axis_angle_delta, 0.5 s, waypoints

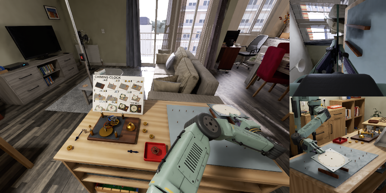R 647 -664 110, 95 -26 -20, -19 5 -98, 4. Base. Camera 244 -15 606, 82 -13 -56, -16 -99 0

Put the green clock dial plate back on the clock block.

position: 1.7 10.6 2.7; rotation: -0.10 -0.27 -0.96 11.9; gripper: 0.0
base: 0.0 0.0 0.0
